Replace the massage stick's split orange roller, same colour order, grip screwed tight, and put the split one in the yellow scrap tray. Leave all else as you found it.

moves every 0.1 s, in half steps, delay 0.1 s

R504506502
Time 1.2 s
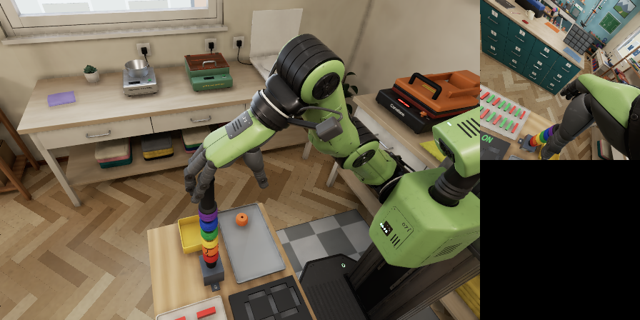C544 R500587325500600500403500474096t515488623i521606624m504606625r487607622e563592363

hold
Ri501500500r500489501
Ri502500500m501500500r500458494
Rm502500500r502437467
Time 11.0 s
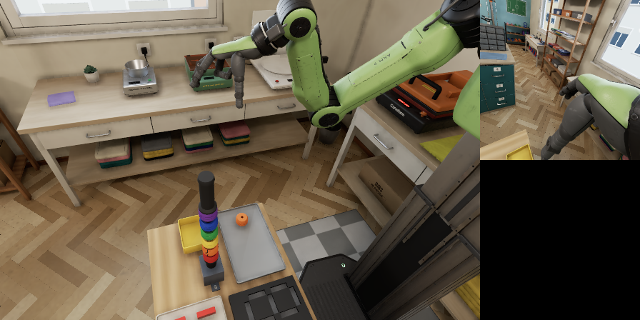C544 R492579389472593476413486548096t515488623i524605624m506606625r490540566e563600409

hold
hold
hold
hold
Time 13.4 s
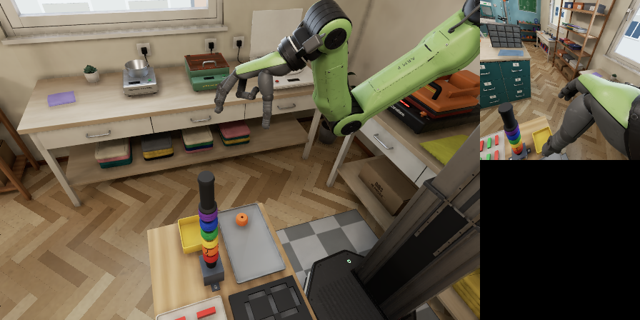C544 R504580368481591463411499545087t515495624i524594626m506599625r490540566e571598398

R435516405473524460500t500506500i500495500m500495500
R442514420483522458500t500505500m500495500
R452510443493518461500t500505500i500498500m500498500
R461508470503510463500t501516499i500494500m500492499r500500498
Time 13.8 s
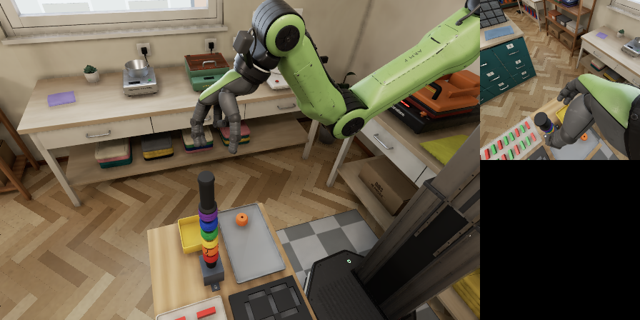C544 R490583346502584446428539557066t515506624i524586625m506588625r490540566e559579378

R468510489509504464500t500504500i500497500m500498500r500500499
R475508497509504464500t500496500i500501500r500500501
R491504500508504466500i500503500r500500501
R507500504509502469500
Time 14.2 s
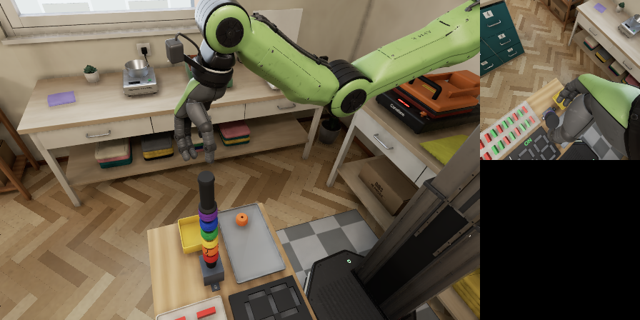C544 R485584343521584450441552562057t515513624i524584625m506585625r490540566e553564375

R513498504509502469500
R513500497505508476500
R508504484503516490500
R505524480501526498500t500505500i500495500m500495500
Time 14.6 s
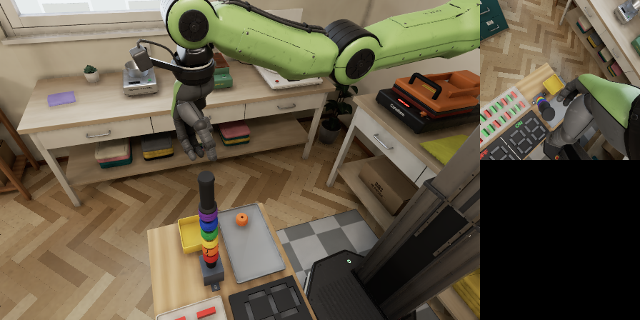C544 R487583343537580453456560567062t515508624i524586625m506586625r490540566e549547373

R504550488502540501500
R505568498503550504500t500502500i500499500m500499500
R505566503502554505500t500509499i500497499m500496499r500500499
R505548503500542504500t499500500i500499500m500499500r501500500
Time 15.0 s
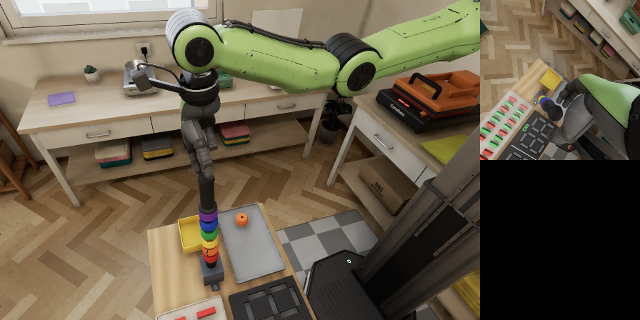C544 R487592340523581446476559577055t515512624i524582625m506582625r490540566e551556371

R504522500500520504500t500507500i500495500m500495500r500500499
Rt500497500i500500501m500501500r500500501
R500502500500500500500i500501500
Rt500496500
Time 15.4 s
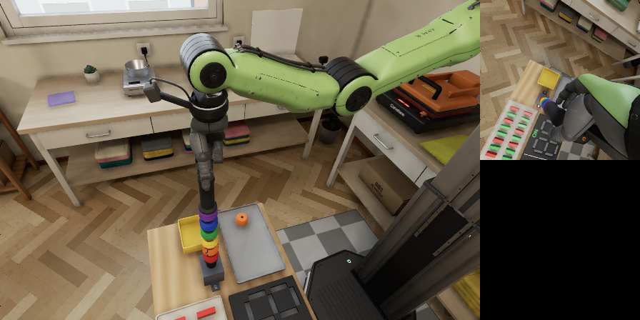C544 R488598340510581442489558580047t515517624i524579625m506578625r490540566e554564372

hold
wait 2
R500502500
hold
hold
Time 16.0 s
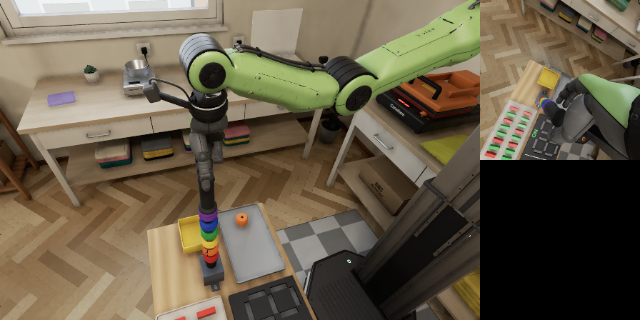C544 R488598340510581443489558580052t515513624i524580625m506581625r490540567e553564372

R501506498t500506500i500495500m500495500
R503506499501500498500
R503506499t500505500i500495500m500496500
R501502498t500504500i500495500m500496500
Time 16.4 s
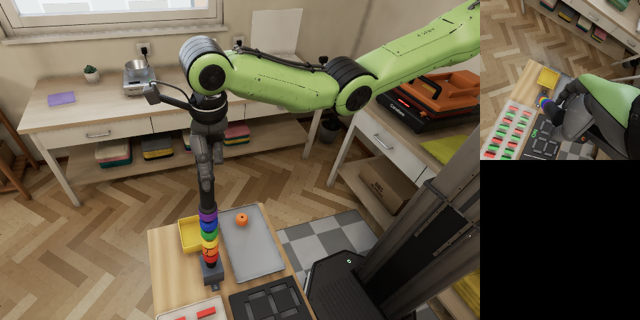C544 R488599340511581443490558581043t515518624i524576625m506576625r490540567e554564372

Rt500503500i500495500m500496500
Rt500503500i500500501m500496500
Rt500506499i500497499m500497499r500500499
Rt501520495i499490497m500491497r500500497
Rt503532490i498483496m500485495
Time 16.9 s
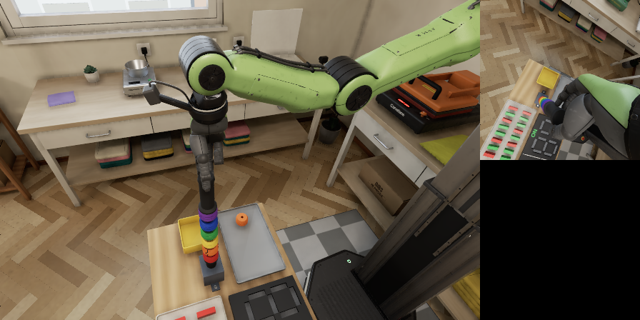C544 R488599340511581443490558581038t515521624i524573625m506574625r490540566e554564372

R500502500500496500500i498485496r500500497
R498502499498478504500t503533488i498484496m500483494r500500497
R497502496497456505500t503535487i498484496m500483494r500500497
R494502495497444505500t501535487r500500497
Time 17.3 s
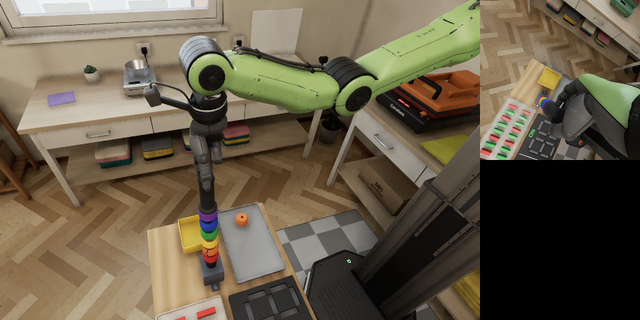C544 R488599340516581444480558579035t519522624i524571625m505573625r490540562e553564372

R492502494497440505500t497535487i498483495r500500497
R491502491497438505500
R490502488497438505500t492535487m501487495r500501498
R493502488498438504500
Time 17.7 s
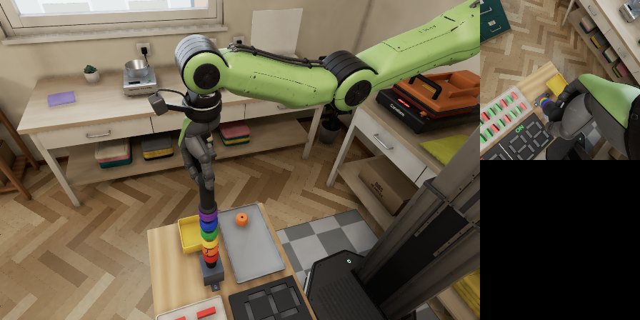C544 R488599341537581455448558562034t523522624i523571625m505570625r490540558e552562373

R493502488498436504500t491535487i499484496r500501498
R495502487500438504500
R499502488501444503500
R500504491500466500500i498485496m500484495r500502499
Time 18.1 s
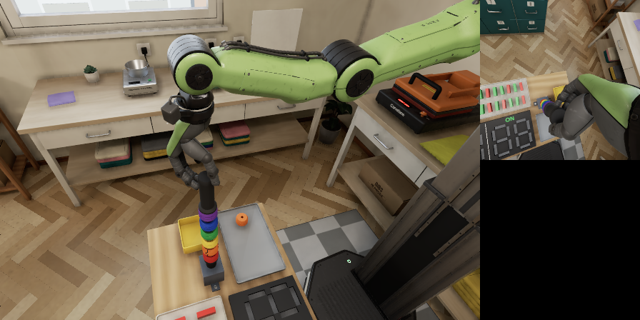C544 R488598340550583475424556533034t516523624i525570625m506572624r490542556e551556372

hold
hold
R501504494501462503500t501531489i497487496m500486495
R501504489502424505500t500525492i497490498m501489497
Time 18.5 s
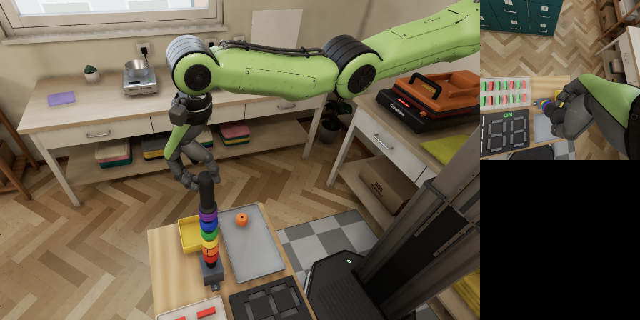C544 R488598340552584485418554517033t513523624i525570625m505572624r490544555e551554371

R502504487505402507500t500521494i498492498m501491498
R504504487506392510500t500517495i498493498m501492498
R506504487509388509500t500515496i498493498
R506506487510386507500t500512497
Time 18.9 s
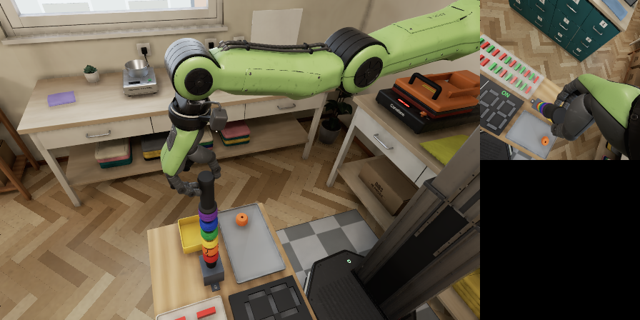C544 R488598339541587527425549456033t513525623i525572625m506573625r490544555e551550368

R508506488512386504500t500511498m501493498
R511506492513386502500t500511498i498493499
R512506495513386497500t501511498i498494499m500494498
R513506497513386495500
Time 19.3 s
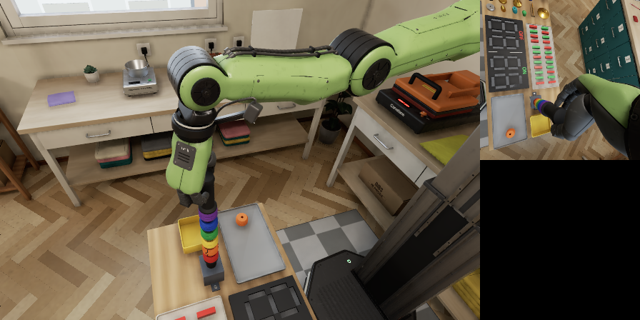C544 R488598339508585553471553420034t513523624i525571625m506572625r490544555e552549365

R511506501513386491500i498495499m500495499
R509506504512388488500
R510504507508388488500i499496499m501497499
R506504510505386489500m502497500
